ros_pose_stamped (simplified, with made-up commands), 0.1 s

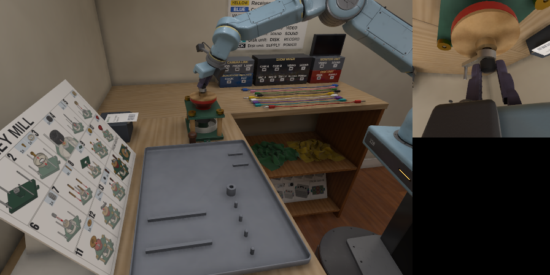R 790 -127 191, 39 -26 -88, 56 83 0, 21. Camera 710 713 451, 8 -86 -50, -100 -9 0
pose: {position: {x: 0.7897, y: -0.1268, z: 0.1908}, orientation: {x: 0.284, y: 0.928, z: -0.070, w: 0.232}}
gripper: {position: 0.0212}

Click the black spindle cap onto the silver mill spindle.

pose: {position: {x: 0.7893, y: -0.1261, z: 0.1882}, orientation: {x: 0.306, y: 0.921, z: -0.076, w: 0.230}}
gripper: {position: 0.0174}
